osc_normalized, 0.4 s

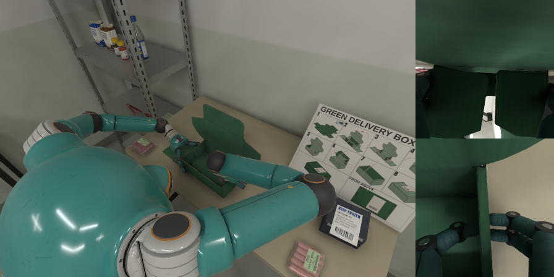R 437 -106 816, 45 -3 -89, -8 -100 0, 6, tips 0 -11 129, 12 11 129, -12 12 129. L 424 103 810, -3 -91 -41, 100 -3 0, 126, tips 0 91 136, 12 -71 145, -12 -85 141. Base. Camera -14 -390 1573, 53 49 -70, 63 -78 -7

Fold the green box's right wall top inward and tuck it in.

[0.005, -0.002, -0.010, 0.000, 0.000, 0.000, 1.00, 0.000, -0.020, 0.011, 0.000, 0.020, 0.010, 0.000, 0.020, 0.015, 0.001, 0.076, 0.013, 0.045, -0.008, 0.004, -1.00, 0.000, 0.053, -0.038, 0.000, -0.076, -0.015, 0.000, -0.062, -0.042, 0.000, 0.000, 0.000]
